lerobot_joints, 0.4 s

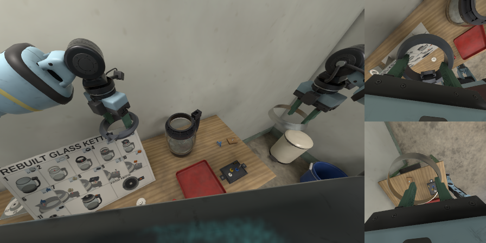R joints 89 79 -69 99 -91 102 -84, 397 -499 301, 0 -1 -100, -97 -24 0, 46. L joints 100 39 -77 108 95 -103 38, 418 167 325, -1 0 -100, -52 -85 1, 75. Torso joints 511. Base. Camera 101 -10 637, 69 -8 -72, -12 -99 0
{"right_j1.pos": 88.9, "right_j2.pos": 78.5, "right_j3.pos": -68.7, "right_j4.pos": 99.3, "right_j5.pos": -91.0, "right_j6.pos": 101.6, "right_j7.pos": -83.5, "right_grip.pos": 42, "left_j1.pos": 99.5, "left_j2.pos": 38.6, "left_j3.pos": -76.7, "left_j4.pos": 107.7, "left_j5.pos": 95.1, "left_j6.pos": -103.1, "left_j7.pos": 38.3, "left_grip.pos": 68, "t1.pos": 511.2, "forward.pos": 0.0, "left.pos": 0.0, "turn_left.pos": 0.0}

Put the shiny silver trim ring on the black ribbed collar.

{"right_j1.pos": 89.0, "right_j2.pos": 78.6, "right_j3.pos": -68.6, "right_j4.pos": 99.3, "right_j5.pos": -91.0, "right_j6.pos": 101.7, "right_j7.pos": -83.5, "right_grip.pos": 42, "left_j1.pos": 99.6, "left_j2.pos": 19.3, "left_j3.pos": -79.1, "left_j4.pos": 88.1, "left_j5.pos": 90.8, "left_j6.pos": -100.8, "left_j7.pos": 9.8, "left_grip.pos": 100, "t1.pos": 510.8, "forward.pos": 0.0, "left.pos": 0.0, "turn_left.pos": 0.0}
